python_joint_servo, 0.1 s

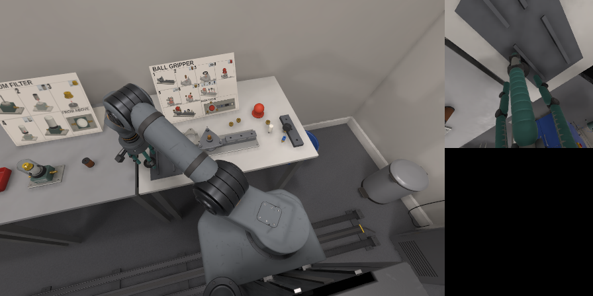R joints -50 11 64 80 -11 41 29, 502 396 32, 0 0 -100, 0 -100 0, 76. Torso joints 825. Camera 6 153 843, 51 -12 -85, -23 -97 0
arm.servo_j([-0.873, 0.190, 1.117, 1.401, -0.195, 0.723, 0.504])
arm.gripper.move(0.076)
torso.move(0.825)

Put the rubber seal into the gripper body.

arm.servo_j([-0.873, 0.188, 1.151, 1.385, -0.187, 0.698, 0.511])
